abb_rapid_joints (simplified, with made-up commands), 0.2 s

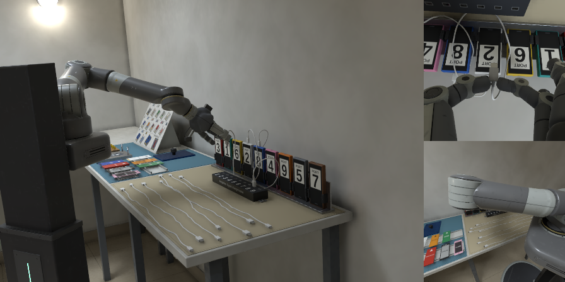R joints -42 78 -78 127 -30 -54 32, 621 -271 185, 60 -45 -66, 60 80 -1, 8, tips 0 -18 158, 30 94 176, 0 13 160, -30 94 176. Torso joints 869. Base. Camera -991 -1081 537, 86 47 -19, 46 -88 -7
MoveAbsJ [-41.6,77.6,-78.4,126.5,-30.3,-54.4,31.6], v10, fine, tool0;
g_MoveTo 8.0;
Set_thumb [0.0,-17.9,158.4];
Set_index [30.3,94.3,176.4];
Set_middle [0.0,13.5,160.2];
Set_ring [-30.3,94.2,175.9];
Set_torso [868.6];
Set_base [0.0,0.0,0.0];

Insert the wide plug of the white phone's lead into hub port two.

MoveAbsJ [-40.8,83.5,-72.5,125.7,-20.5,-55.0,28.9], v400, fine, tool0;
g_MoveTo 0.0;
Set_thumb [0.0,-3.6,149.2];
Set_index [30.3,94.4,176.4];
Set_middle [0.0,-8.1,146.7];
Set_ring [-30.3,94.3,175.8];
